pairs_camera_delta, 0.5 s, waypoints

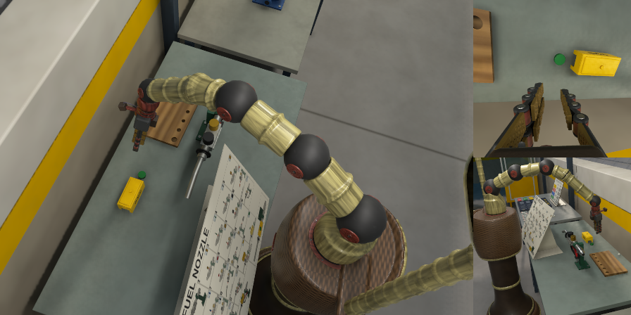R -374 -53 1565, -34 60 73, -9 75 -66, 28. Base. Camera 1556, 9 -45 -89

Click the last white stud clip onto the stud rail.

position x=-86 y=+21 z=+80 rotation rx=+12.8 ry=+5.6 rz=+6.2 grip=-1 | base forward=+0 left=+0 turn_left=+0.0
